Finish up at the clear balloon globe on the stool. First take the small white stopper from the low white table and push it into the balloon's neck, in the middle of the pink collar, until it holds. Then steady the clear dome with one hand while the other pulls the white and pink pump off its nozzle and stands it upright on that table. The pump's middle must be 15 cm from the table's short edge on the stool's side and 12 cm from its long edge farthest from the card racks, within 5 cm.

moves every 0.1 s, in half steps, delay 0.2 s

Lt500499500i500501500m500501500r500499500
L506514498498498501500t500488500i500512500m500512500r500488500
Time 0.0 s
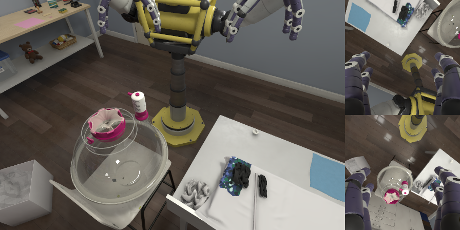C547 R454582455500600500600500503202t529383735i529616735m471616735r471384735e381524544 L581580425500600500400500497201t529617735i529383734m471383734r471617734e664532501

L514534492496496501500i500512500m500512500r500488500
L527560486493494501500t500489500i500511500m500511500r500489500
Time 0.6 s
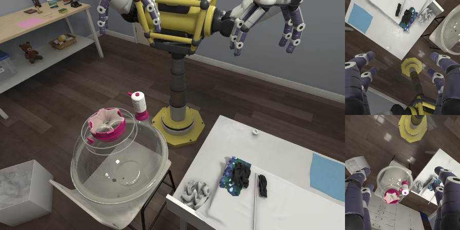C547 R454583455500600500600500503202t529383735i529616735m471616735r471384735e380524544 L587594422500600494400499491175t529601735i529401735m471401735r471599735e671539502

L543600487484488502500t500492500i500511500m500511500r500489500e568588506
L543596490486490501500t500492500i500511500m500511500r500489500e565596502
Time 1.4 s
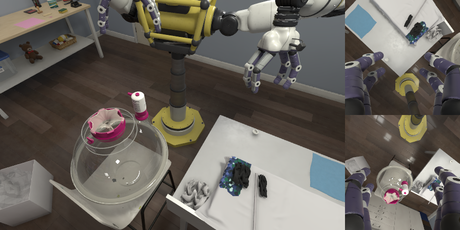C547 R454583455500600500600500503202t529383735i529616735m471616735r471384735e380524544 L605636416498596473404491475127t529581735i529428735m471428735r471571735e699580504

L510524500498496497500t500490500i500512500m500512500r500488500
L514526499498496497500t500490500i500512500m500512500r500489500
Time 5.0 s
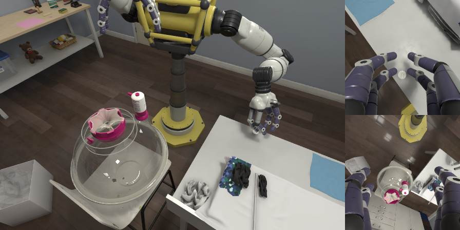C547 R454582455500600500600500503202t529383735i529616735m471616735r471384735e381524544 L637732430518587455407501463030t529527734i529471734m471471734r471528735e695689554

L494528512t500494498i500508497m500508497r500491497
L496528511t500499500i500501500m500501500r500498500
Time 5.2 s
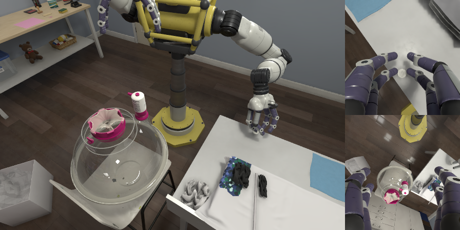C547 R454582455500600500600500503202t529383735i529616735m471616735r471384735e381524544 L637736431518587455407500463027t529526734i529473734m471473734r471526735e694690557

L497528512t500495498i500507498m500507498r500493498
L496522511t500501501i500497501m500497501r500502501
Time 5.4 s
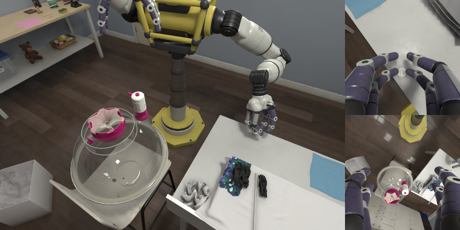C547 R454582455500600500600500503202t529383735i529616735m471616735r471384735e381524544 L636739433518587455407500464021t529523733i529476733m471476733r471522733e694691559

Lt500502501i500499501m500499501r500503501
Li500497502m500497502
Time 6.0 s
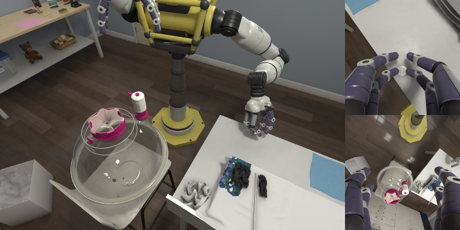C547 R454582455500600500600500503202t529383735i529616735m471616735r471384735e381524544 L635743434518587455407500463023t529524734i529475734m471475734r471524734e693692563

hold
Lt500495500i500505500m500505500r500496500
Lt500495500i500505500m500505500r500496500
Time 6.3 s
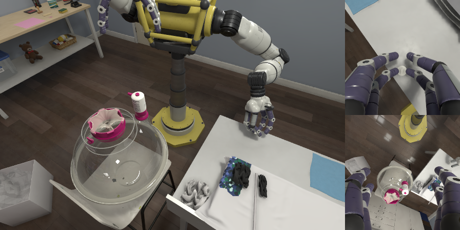C547 R454582455500600500600500503202t529383735i529616735m471616735r471384735e381524544 L635743434518587455407500463022t529524735i529476734m471476734r471524734e693692563

Lt500495500i500505500m500505500r500496500
Lt500495500i500505500m500505500r500496500
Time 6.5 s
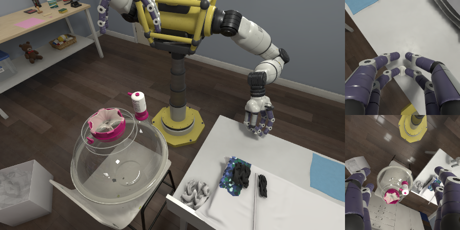C547 R454582455500600500600500503202t529383735i529616735m471616735r471384735e381524544 L635743434518587455407500463014t529520734i529480734m471480734r471521734e693692563

Lt500495500i500505500m500505500r500496500
Lt500495500i500505500m500505500r500496500
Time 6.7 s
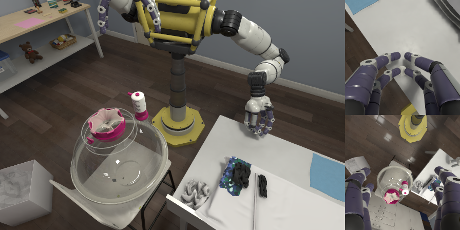C547 R454582455500600500600500503202t529383735i529616735m471616735r471384735e381524544 L635743434518587455407500463008t529516734i529482735m471482735r471518734e693692563

Lt500495500i500505500m500505500r500496500
Lt500497500i500504500m500505500r500495500
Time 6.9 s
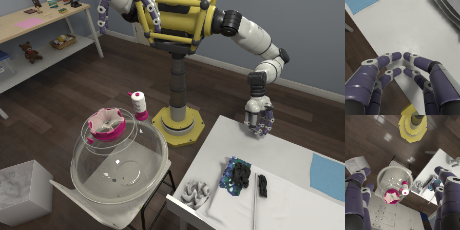C547 R454582455500600500600500503202t529383735i529616735m471616735r471384735e381524544 L635743434518587455407500463002t529513734i529485735m471485735r471516734e693692563

Lt500498499i500504498m500504498r500497499
Lr500497498
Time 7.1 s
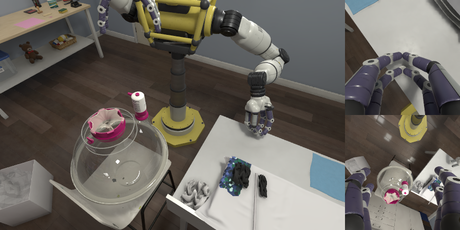C547 R454582455500600500600500503202t529383735i529616735m471616735r471384735e381524544 L635743434518587455407500463000t529511735i529487735m471487735r471515735e693692563

hold
hold
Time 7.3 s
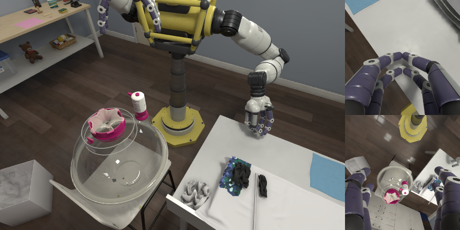C547 R454582455500600500600500503202t529383735i529616735m471616735r471384735e381524544 L635743434518587455407500463000t529510735i529488735m471488735r471514735e693692563

Lt500498499
R496504495499498498500t500509500i500491500m500491500r500509500 L498494494
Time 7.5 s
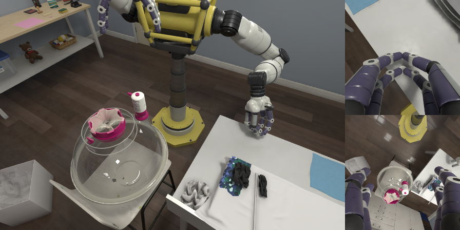C547 R454582455500600500600500503202t529383735i529616735m471616735r471384735e381524544 L635743434518587455407500463000t529511735i529488734m471488734r471514734e693692563

R486510485495494496500t500512500i500488500m500488500r500512500 L488482479500504500500
R473518472489488493500t500511500i500489500m500489500r500511500 L475466461500506500500
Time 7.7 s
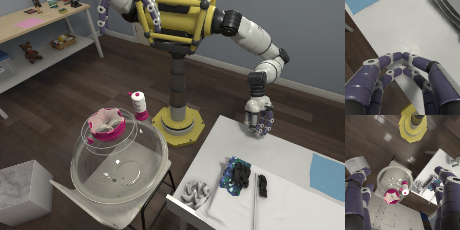C547 R454582455500600500600500503202t529384735i529616735m471616735r471384735e381524544 L635743434518587455407500463000t529510734i529488734m471488734r471514734e693692563

R460528462483482488500t500508499i500489499m500489499r500510499e433526512 L464448447500510500500
R454532454479480486500t500505500i500489500m500489500r500511500e420532517 L456438438502512499500
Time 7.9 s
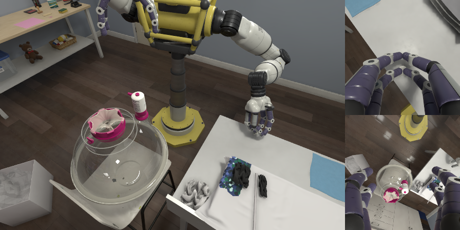C547 R452584453501600497600499506187t529394735i529606735m471606735r471394735e379525543 L634740431517587454406500465000t529510734i529488734m471488734r471514734e693692560

R453532453478480484500t500505500i500489500m500489500r500511500e414540516 L452432436502512499500
R453534450478480484500t500506500i500488500m500488500r500512500e413546515 L446430438500512500500
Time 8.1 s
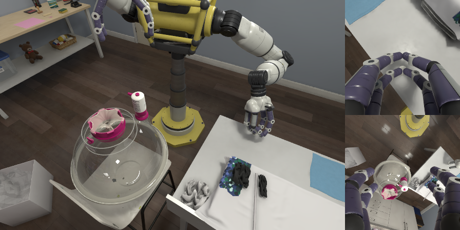C547 R448587448506599491599495514175t529398735i529600735m471600735r471400735e372527544 L629734425515587454405500469000t529510734i529488734m471488734r471514734e695690551

R452536451478480484500t500508500i500489500m500489500r500511500e413552515 L440430443501512502500
R453534456478480484500t500508500i500489500m500489500r500511500e417554514 L439432451501512502500
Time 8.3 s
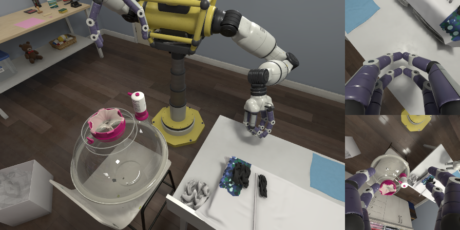C547 R444590442512598484597492522166t529401735i529593735m471593735r471407735e364531545 L624727418514587453404500473000t529510734i529488734m471488734r471514734e696687538

R456532456479480486500t500509500i500488500m500488500r500512500e423556515 L440434458500514500500
R457530458479482486500t500509500i500488500m500488500r500512500e429558513 L437438465498516501500t500499499
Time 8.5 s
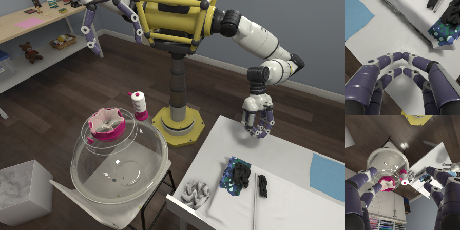C547 R439594437518596479595489530153t529407735i529586735m471586735r471414735e356537546 L618719413512587453403501477000t529510734i529488734m471488734r471514734e697682525

R461528460480484488500t500509500i500488500m500488500r500512500e437554511 L441444473500516503500
R463528463483486488500t500509500i500488500m500488500r500512500e442554510 L442448477500516503500e502428435
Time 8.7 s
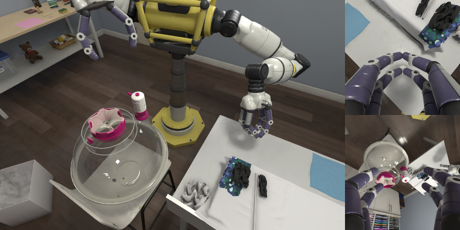C547 R435597432524593474591488539140t529412735i529578735m471578735r471421735e348542547 L611712409510587452402501481000t529510734i529488734m471488734r471514734e697675513

R469524466484488489500t500510500i500488500m500488500r500512500e451550508 L445454482500516503500e511400443
R473518472487490490500t500510500i500488500m500488500r500512500e459544509 L453462488500512503500e511402456
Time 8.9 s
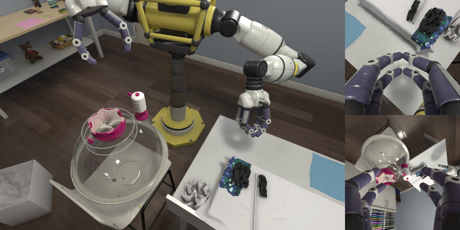C547 R431600427529591470588487545128t529418735i529571735m471571735r471428735e342548547 L605707406508587452401501487000t529511734i529488734m471488734r471514734e696669505

R478516479488492491500t500510500i500488500m500488500r500512500e468536507 L459468494501510504500e504434469
R480514480489492493500t500510500i500488500m500488500r500512500e471532508 L465474494502510506500t500498500e494476477
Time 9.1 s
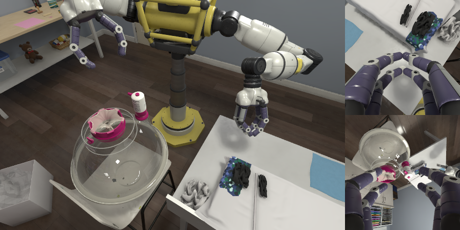C547 R428603424534588467585486550114t529425735i529564735m471564735r471436735e337553548 L600702404506587451400502491000t529511734i529488734m471488734r471514734e698657497

R482514481491492495500t500511500i500488500m500488500r500512500 L467478493501510504500e483510478
R480516478491492495500t500512500i500488500m500488500r500512500 L462474494500510503500t500498499
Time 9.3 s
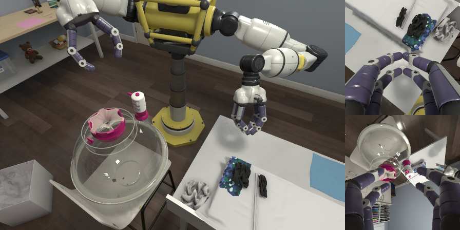C547 R426604421538586465583485553100t529431735i529557735m471557735r471443735e334557548 L596698404504587451400502494000t529511734i529488734m471488734r471514734e697650493

R475518474488490491500t500512500i500488500m500488500r500512500 L457468493500508503500t500498499
R472520471487488490500t500512500i500488500m500488500r500512500 L452462494501510502500
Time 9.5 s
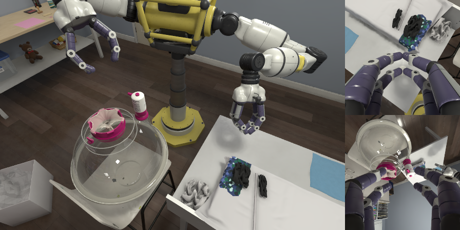C547 R424606419540584464581486557086t529438735i529550735m471550735r471450735e332560548 L592696403502587451400501498000t529511735i529488734m471488734r471514734e696651491

R468524469485488491500t500512500i500489500m500489500r500512500 L447460493500512500500
R467526465484488489500t500512500i500495500m500495500r500505500e470554503 L443456491500512500500
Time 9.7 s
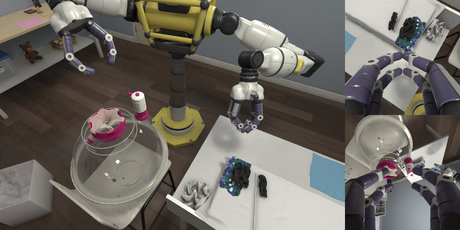C547 R422607416544581462578486561071t529446735i529542735m471542735r471458735e329564548 L587692402499587451400500501000t529511734i529488734m471488734r471514734e693655487

R466528463483484488500t500512500i500496500m500496500r500504500 L437450491500512500500
R458532456482482486500t500507500i500499500m500499500 L427444488500514500500
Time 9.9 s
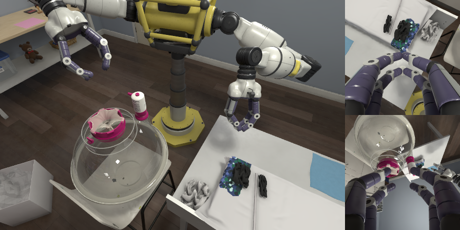C547 R419610412548578460574487565056t529453735i529536735m471536735r471465735e326570548 L582687402497587452400500506000t529511734i529488734m471488734r471514734e688659481

R455538452479482486500t500505498i500488497m500488497r500512497 L420440489500516500500
R453538450478482484500t500505500i500499500m500499500r500501500e479582489 L417436488500516500500
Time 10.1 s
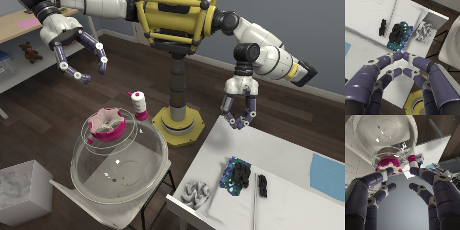C547 R415612408554574459569488571048t529461735i529534735m471534735r471466735e323577547 L575682401495587452401500510000t529511734i529488734m471488734r471514734e681663474

R455536449478480484500t500507499i500492498m500492498r500508498e488580481 L417434488499518498500
R454536447479482486500t500513497i500485495m500485495r500515495e494582479 L417434488500518500500
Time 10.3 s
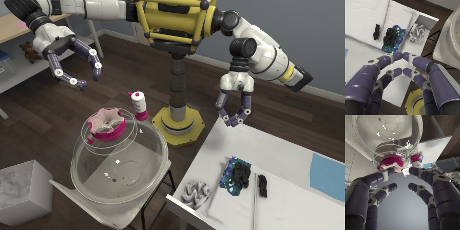C547 R411616403561568459563490577040t529464734i529529733m471529733r471471734e321586545 L566675400492588452401500517000t529511734i529488734m471488734r471514734e672665465

R455540449479482486500t500500501i500504501m500504501r500496501e502582473 L416434487500518500500e419470432
R463532455480486488500e506570475 L417436488498516501500i500502499e433452440
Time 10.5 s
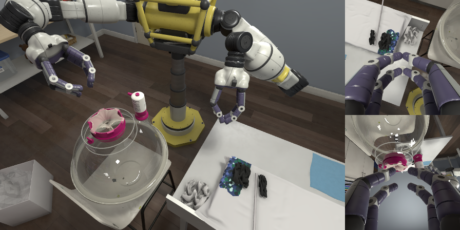C547 R406619397568561460555493583034t529468734i529528733m471528733r471473733e320594543 L557668398489588453403500523000t529511734i529488734m471488734r471514734e662665456

R474524467484490489500e507550479 L419434490498516501500e440446446
R484514479491494495500t500498500e504530489 L417432488500518503500e442446451
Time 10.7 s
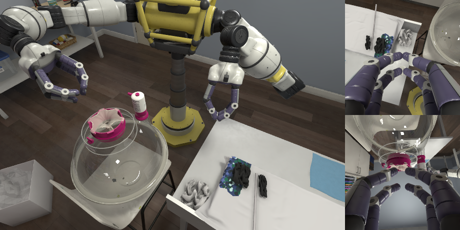C547 R402623392574555461549496587027t529471733i529524732m471524732r471476732e321602539 L548661397487588454404501529000t529511734i529488734m471488734r471514734e652662448

R494506492496500498500i500501500m500501500 L417434488500520503500i500503499e442450459
R500500497 L420432489498520504500e440454463
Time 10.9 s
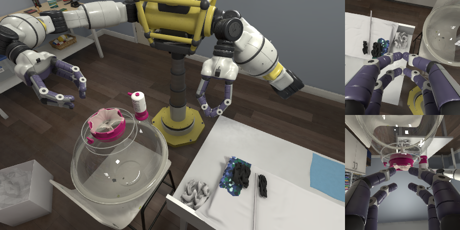C547 R399625389577551462545499589039t529467735i529532734m471532734r471468735e322608536 L539654396485588455406502535000t529511734i529488734m471488734r471514734e645656442

L420434492498518504500e449442467
R500500500 L420436489498518504500e473420475
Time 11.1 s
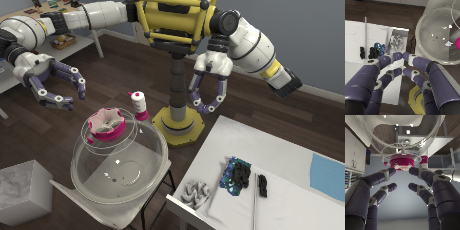C547 R399625388578550462544499590040t529467734i529533734m471533735r471468735e323610535 L530646395482588457409502541000t529511734i529488734m471488734r471514734e637650436

L422438487498518504500e489402483
L421436490499518506500e490398487
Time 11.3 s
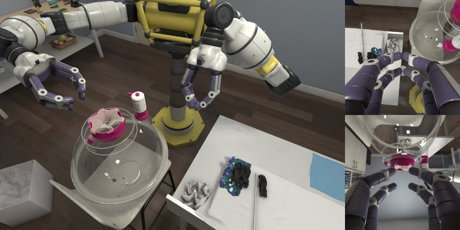C547 R399625388577550461545500589040t529467734i529532734m471532734r471468735e323610535 L523641394480588457411501546000t529511734i529488734m471488734r471514734e630643432

Re498506501 L419438490499518506500e487398493
L413442486498520507500e486394498
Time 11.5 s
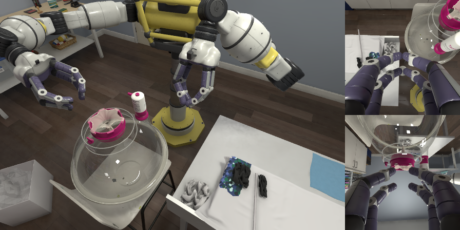C547 R399625388577550461545500589040t529467734i529532734m471532734r471468735e322609536 L513633392477588459415502552000t529511734i529488734m471488734r471514734e627632430

Re498496504 L411444486499520508500e476410498
L411452486499520508500e454450493
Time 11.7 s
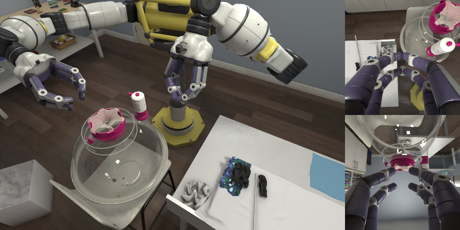C547 R399626388577550461546500589040t529467734i529532734m471532734r471468735e322610536 L503626391475589461418502557000t529511734i529488734m471488734r471514734e624620428

L406458480498522507500e439472490
L401472481499520506500
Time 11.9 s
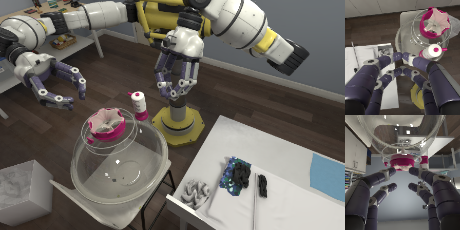C547 R399625388577550461545500589040t529467734i529532734m471532734r471467735e322610536 L494620390472589463422502563000t529511734i529488734m471488734r471514734e620609428

L400476482496518505500
L397482482496514505500
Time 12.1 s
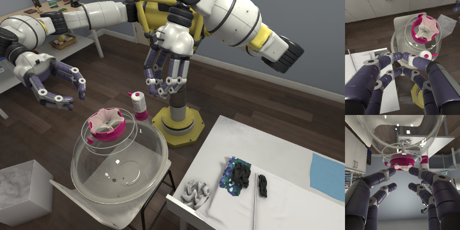C547 R399626388577550461545500589040t529467734i529532734m471532734r471467735e322609536 L483616388469589466428501569000t529511734i529488734m471488734r471514734e612604426

L396492480496510505500
L394502478496508505500
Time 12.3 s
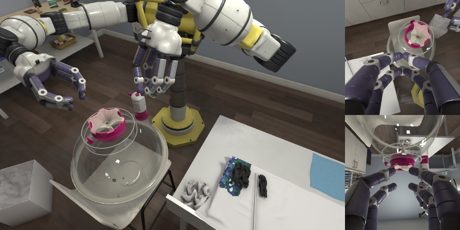C547 R399625388577550461545500589040t529467734i529532734m471532734r471467735e322610536 L472613386466589469432500574000t529511734i529488734m471488734r471514734e602602425

L396510477495508504500
L400516479495508504500
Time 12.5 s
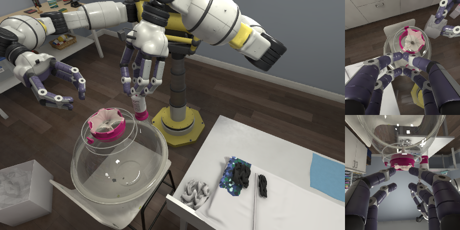C547 R399625388577550461545500589040t529467734i529532734m471532734r471467735e322610536 L461613384465589471435500576000t529511734i529488734m471488734r471514734e592600425

L402524478494506505500
L413526479495506506500
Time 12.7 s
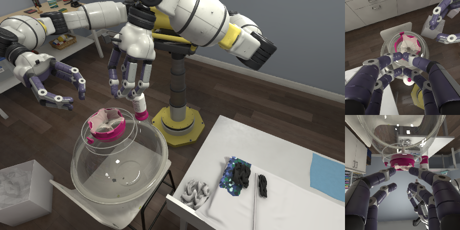C547 R399625388577550461545500589040t529467734i529532734m471532734r471467735e322610536 L450614382464589472438500578000t529511734i529488734m471488734r471514734e582599425

L435524485
L457516490495502504500
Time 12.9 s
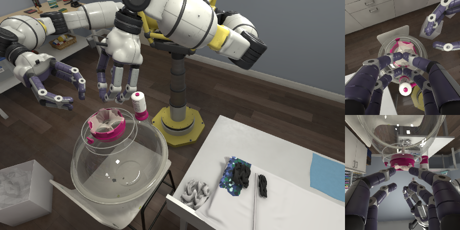C547 R399625388577550461545500589040t529467734i529532734m471532734r471467735e322610536 L439616379463589472440500580000t529511734i529488734m471488734r471514734e573599426

L481510495
hold
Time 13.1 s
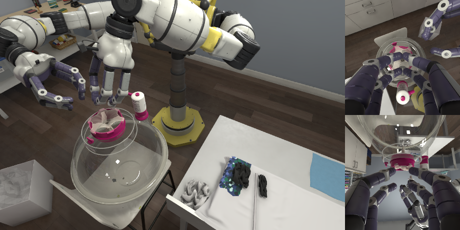C547 R399625388577550461545500589040t529467734i529532734m471532734r471467735e322610536 L433618378462589473441499581000t529511734i529488734m471488734r471514734e567599426

L502502499498500504500
hold
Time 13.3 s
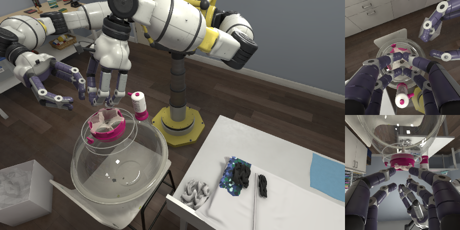C547 R399625388577550461546500589040t529467734i529532734m471532734r471467735e322610536 L432619378462588472441501581000t529511734i529488734m471488734r471514734e565599427

hold
L487514487
